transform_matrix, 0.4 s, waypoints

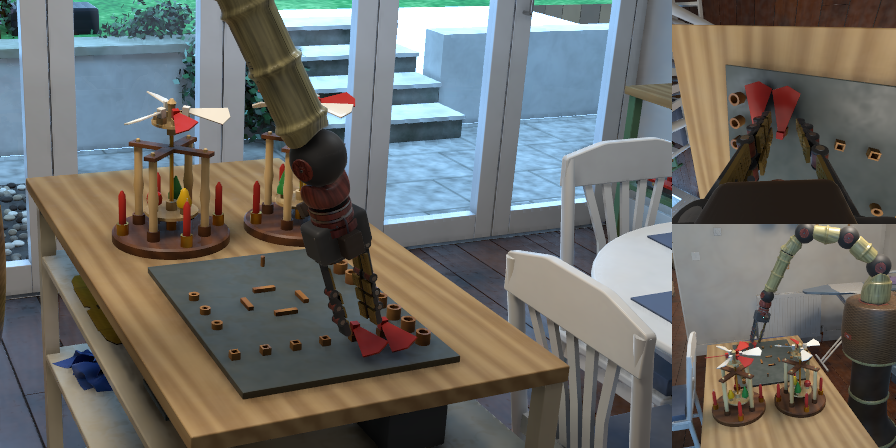R 640 -342 870, 31 0 -95, -95 3 -31, 37. Base. Camera -308 -1543 1561, 56 75 -33, 81 -58 5
matrix: -0.026 -0.951 0.308 0.640 -1.000 0.026 -0.004 -0.342 -0.004 -0.308 -0.951 0.870; gripper: 0.037
base: 0.000 0.000 0.000

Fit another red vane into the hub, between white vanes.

matrix: -0.017 -0.953 0.303 0.647 -1.000 0.022 0.010 -0.342 -0.016 -0.302 -0.953 0.851
